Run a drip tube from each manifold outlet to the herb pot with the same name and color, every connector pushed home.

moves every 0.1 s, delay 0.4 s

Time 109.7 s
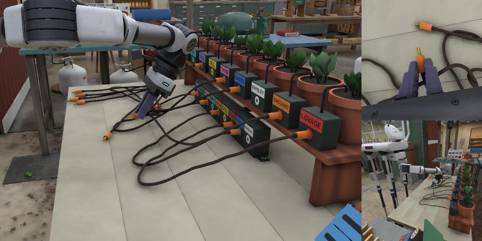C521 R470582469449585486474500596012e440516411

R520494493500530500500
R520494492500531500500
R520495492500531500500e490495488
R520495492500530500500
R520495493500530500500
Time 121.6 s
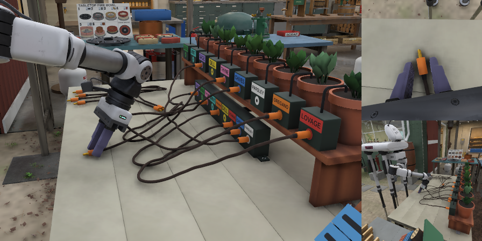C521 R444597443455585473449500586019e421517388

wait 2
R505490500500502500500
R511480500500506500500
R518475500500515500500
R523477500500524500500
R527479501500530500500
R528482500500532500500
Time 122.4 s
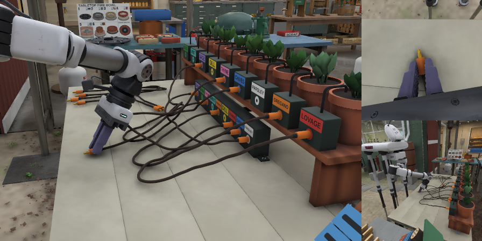C521 R445594443454585474451500587012e421517388

R528485500500532500500e499497500
R528487500500531500500e498495500
R528490501500531500500
R528492501500531500500
R528493501501531500500
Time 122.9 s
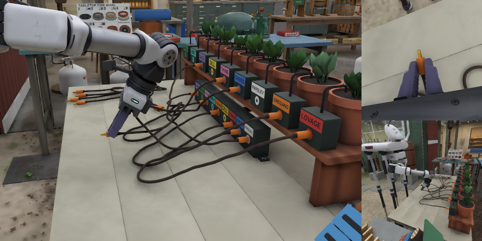C521 R458583443447585499499500600012e420513388

R527494500501531500500
R527495500500532500500
R527495500500532500500e495496497
R527495501500532499500
R527495500500531499500
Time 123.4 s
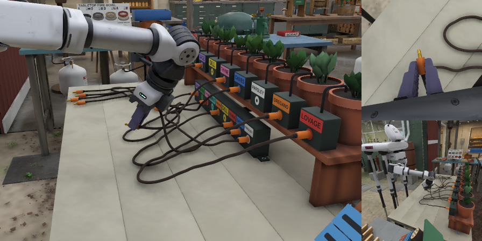C521 R471579444452585524546500589012e419513388

R526495500500531500500
R527494500500531500500
R526494501500532500500
R526494501500532499500
R526495500500532500500e492486499
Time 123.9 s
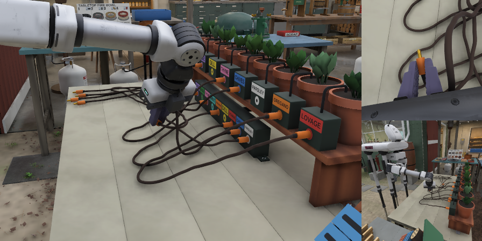C521 R486576444475585547588500547012e416512386

R527494500500531500500e494482502
R527494500500531500500
R527494500500532499500
R527494500500532499500e498488503
R528493500500532500500e500495502
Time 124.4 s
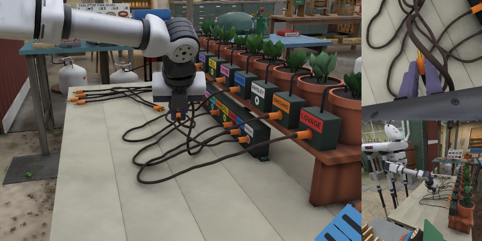C521 R499574445503585553600501494012e413506385

R529492500500532500500e504496504
R529493500500532500500e507495507
R530492501500531500500e510494510
R531492501500531500500e514497512
R532491501500531500500e517495516
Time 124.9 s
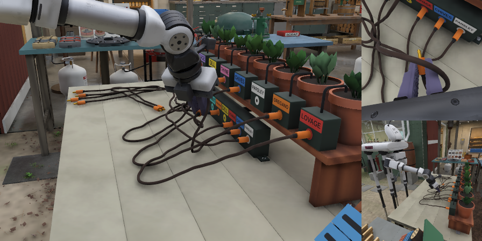C521 R512571445528585545585500447012e412502386

R530492501500530500500e519497517
R526493500500525499500e518500515
R520494500500518499500e514503511
R511497499500510500500e508503506
hold
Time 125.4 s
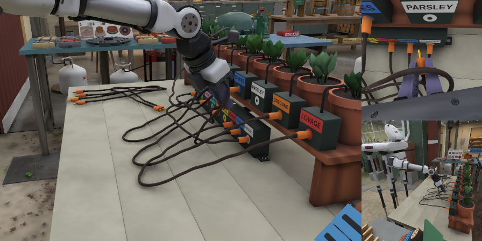C521 R528567446548585522542500409012e420500393

hold
hold
hold
R505500501499500501500
R509500501499500502500
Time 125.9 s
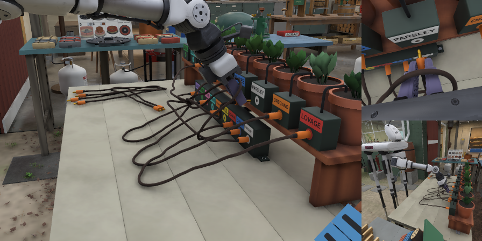C521 R534565446551585514526500403012e424500396

R511501502
R510501502500500501500
R510500503
R510499503
R511500503
R513500504
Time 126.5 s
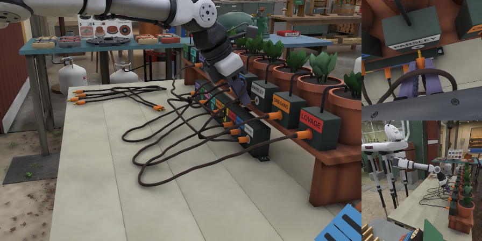C521 R537565446549586513526500403012e427502399

R513500504
R514500504
hold
R513500504
hold
